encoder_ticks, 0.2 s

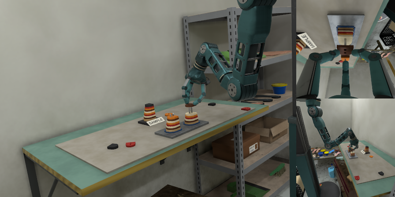R joints 20 11 120 17 -99 -154, 443 -28 127, 1 49 -87, -87 43 23, 33, tips 0 -27 152, 24 14 152, -17 10 150. Torso joints 792. Base. Camera -428 905 409, 77 -61 -20, -64 -76 -11
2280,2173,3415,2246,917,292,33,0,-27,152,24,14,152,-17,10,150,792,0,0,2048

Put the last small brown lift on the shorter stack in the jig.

2282,2165,3409,2247,933,285,18,0,-22,150,18,10,150,-17,10,149,792,0,0,2048
